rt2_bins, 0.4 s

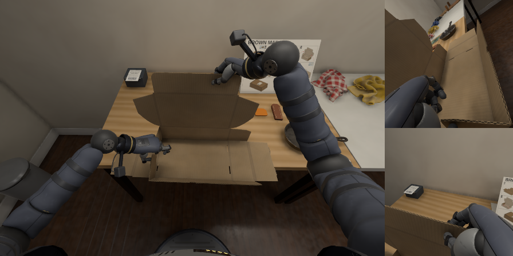R 577 -72 1123, 3 57 -82, 100 -4 1, 0, tips 18 52 117, 21 64 125, 5 63 124, -13 63 122, -27 63 110. L 439 137 872, 9 -13 -99, -37 92 -15, 30, tips 16 -16 107, 16 -78 107, 6 -44 75, -10 -40 66, -21 -39 59. Base. Head 0 52. Camera 125 0 1463, 62 0 -79, 0 -100 0

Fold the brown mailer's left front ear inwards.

0 128 128 128 128 128 128 255 128 128 128 128 128 128 128 128 128 128 128 128 128 128 128 106 80 119 141 76 82 176 128 128 128 128 128 128 128 128 128 128 128 128 128 128 128 128 128 128 128 128
